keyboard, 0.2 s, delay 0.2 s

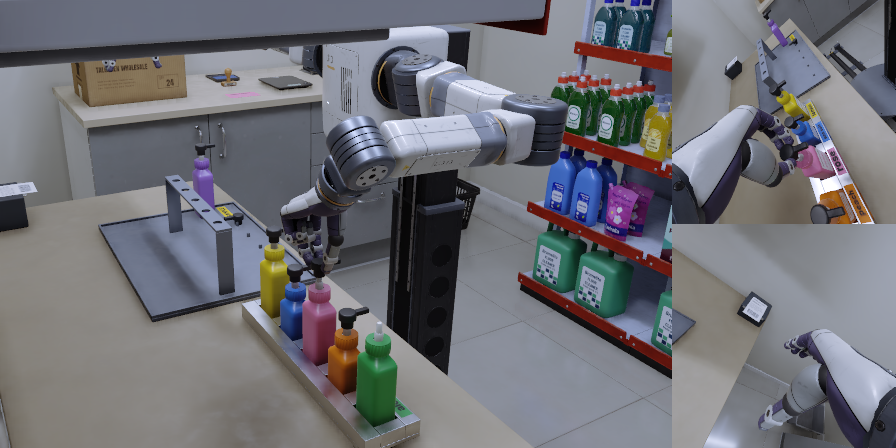R -498 315 1736, 0 100 0, -90 0 -43, 96, tips 15 -12 123, 21 106 124, 4 106 125, -13 107 122, -28 104 102. L -17 448 917, -1 100 0, 58 1 -81, 17, tips 14 -30 124, 24 -62 125, 7 -63 124, -10 -43 56, -22 -42 51. Base. Camera 640, 1 39 92, 100 -1 0

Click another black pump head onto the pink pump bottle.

L> x15
